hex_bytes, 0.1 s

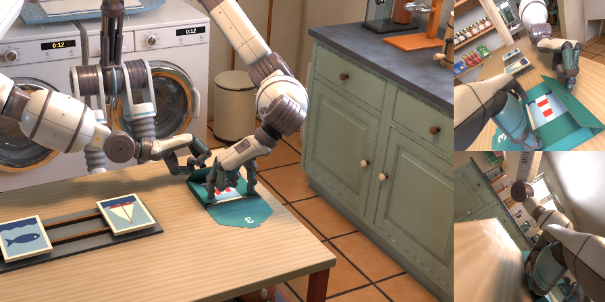R -30 909 1575, 70 71 -10, 66 -59 46, 0, tips 30 55 100, 26 59 153, 8 54 93. L 44 900 1468, -4 99 11, 92 0 40, 62, tips 20 -1 154, 21 -114 154, 9 -54 93. Base. Camera 937, 2 47 88, 100 -4 0

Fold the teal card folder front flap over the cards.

81E8017F37E68797FAFFF800800800800800800800800800800800809800800800780800800800800800800800800800800800800
